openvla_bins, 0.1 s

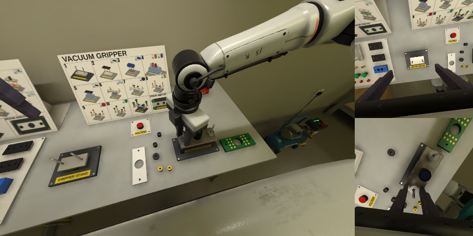R 22 72 430, 0 63 78, 57 64 -52, 35. L -401 1 261, 0 63 78, 97 -19 15, 128. Base. Head -14 51. Camera 1287, 0 -63 -78

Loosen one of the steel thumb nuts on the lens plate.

128 128 128 128 128 129 8 128 128 128 128 128 128 255 128 128 128 128 128
